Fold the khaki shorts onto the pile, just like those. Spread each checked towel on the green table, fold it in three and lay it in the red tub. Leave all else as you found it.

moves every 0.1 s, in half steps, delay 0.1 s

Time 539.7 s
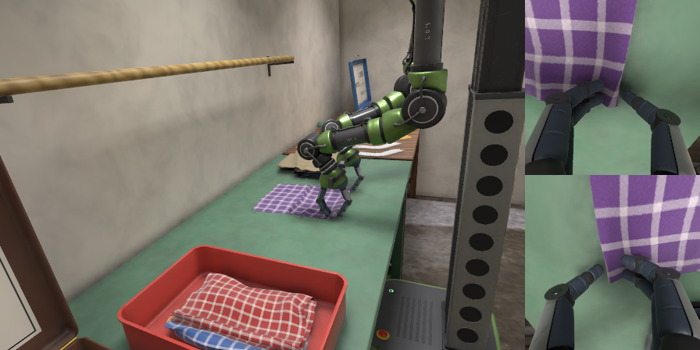C519 R571625548499600500410499543024t500479645i512520647m488520646e635537564 L546625497499600500590501457024t500521645i512480647m488480647e600538464

R500506500 L502506501
L502506501
L503504499
hold
Li500499500
Rm500500501
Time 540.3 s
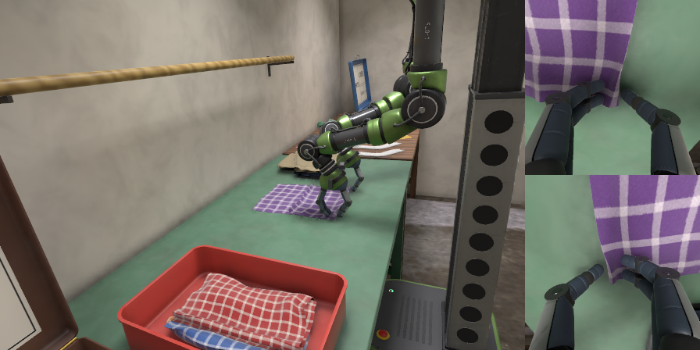C519 R570625548498600500410499543024t500479645i512520647m488519646e635537564 L546626497499600500590501457024t500521645i512481646m488481646e600538464

Lm500499501
R503502499
Rt500504500i500496500m500497500 Lt500496500i500503501m500503501
R499502502t500505500i500495500m500495500 L500502500t500495500i500504500
R497502503t500505500i500495500 L497504503t500495500i500505500m500504500
R493502506t500505500i500495500m500496500 L494504504t500495500i500505500m500505500
R491502505t500505500i500495500m500496500 L492504503t500495500i500505500
R491502505t500505500i500495500m500496501 L492502503t500495500i500504500m500504500
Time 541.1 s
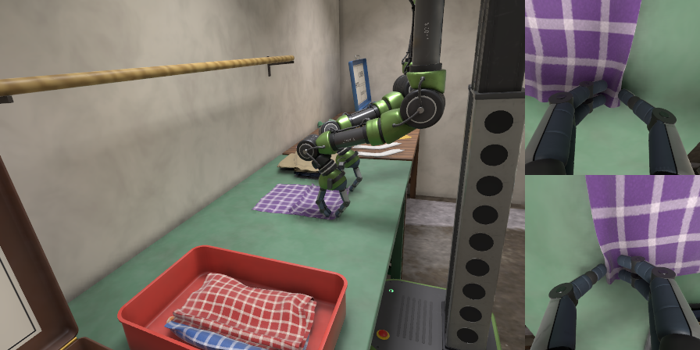C519 R569625548498600500410498543011t500485646i512514647m488514646e634537564 L545626497499600500590501457012t500515646i512486646m488485646e599538465

R491502505t500505500i500495500m500497501 L491502505t500495500i500504501m500504501
R491502505t500506500i500495500m500496501 L491504505t500494499i500504500
R491504505t500502499i500495500m500495500 L491504505t500498499i500505500m500504500
R494504504i500494500m500495500 L492504503i500506500m500505500
R497504503i500493500m500494500 Lm500505500
